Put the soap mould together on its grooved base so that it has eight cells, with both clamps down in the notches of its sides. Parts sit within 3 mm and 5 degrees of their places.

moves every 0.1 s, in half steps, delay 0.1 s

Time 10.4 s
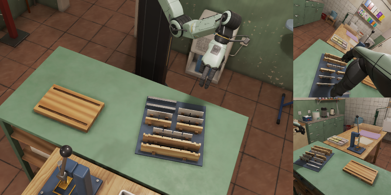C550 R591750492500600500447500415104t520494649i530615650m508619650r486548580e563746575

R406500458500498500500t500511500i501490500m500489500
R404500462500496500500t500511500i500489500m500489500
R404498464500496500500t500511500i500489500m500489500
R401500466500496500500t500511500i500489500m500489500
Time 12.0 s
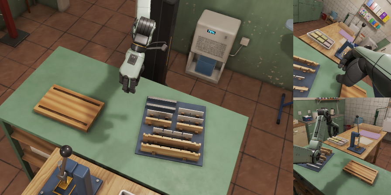C550 R502750472500600501457501410023t520534649i531575650m508576650r487548580e513751564

R396498511i500502500
R397498516500498502500t499497501m500502501r500500501
R397500518500498502500
R399500522500496500500
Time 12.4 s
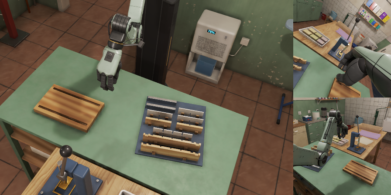C550 R479750475500600500459500409021t520536649i530576650m509576650r486548579e500752566

R400500524
R410498523500498500500
R427500521500498500500
R448500514
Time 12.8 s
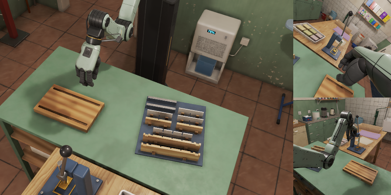C550 R458750480500600500461500408022t520536649i530576650m508576650r487548580e487751569

R467500508500498502500
R483500504
hold
R500500502
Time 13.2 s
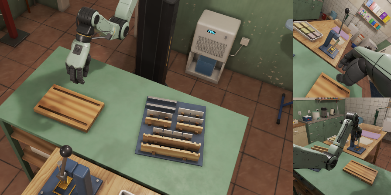C550 R449750482500600500462500407022t520536649i530576650m508576650r487548580e482751570

hold
hold
B500500503
B500500511
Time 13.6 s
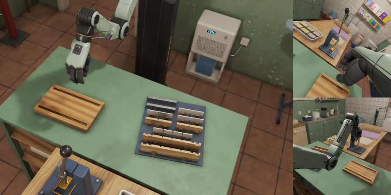C550 R449750482500600500462500407022t520536649i530576650m508576650r487548580e482751570

R500500500 B500500522
R502500498 B500500532
R504500499 B500500541
R504500499 B500500549
